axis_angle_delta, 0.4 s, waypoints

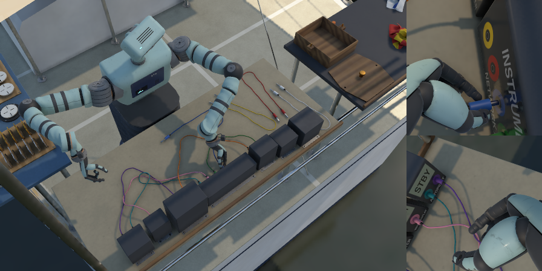R 445 -420 220, 56 66 -50, 18 -68 -71, 18, tips 13 18 105, 12 60 106, 5 37 62. L 640 56 45, 74 -48 -47, 7 -64 76, 7, tips 12 -27 104, 13 -55 106, 6 -38 53. Base. Camera 1292 -482 1628, -45 30 -84, 60 80 -3

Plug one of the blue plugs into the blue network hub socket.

right position: 0.0 0.0 0.0; gripper: 1.8; thumb: 0.0 0.0 0.0; index: 0.0 0.0 0.0; middle: 0.0 0.0 -0.1
left position: -0.1 0.0 0.0; gripper: 1.1; thumb: 0.1 0.4 0.1; index: 0.0 -0.2 0.0; middle: 0.0 0.0 0.5
base: 0.0 0.0 0.0
